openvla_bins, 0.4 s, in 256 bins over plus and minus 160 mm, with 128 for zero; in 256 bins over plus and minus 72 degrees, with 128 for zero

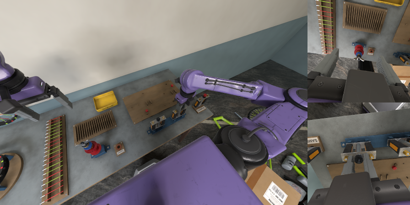R 156 26 591, 0 58 81, -84 44 -32, 25. L -357 28 362, 0 58 82, 89 -37 26, 94. Base. Head -27 55. Camera 624, 0 -58 -82

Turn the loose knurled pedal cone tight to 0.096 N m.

128 128 127 128 128 128 29 128 128 128 128 128 128 255 128 128 128 128 128
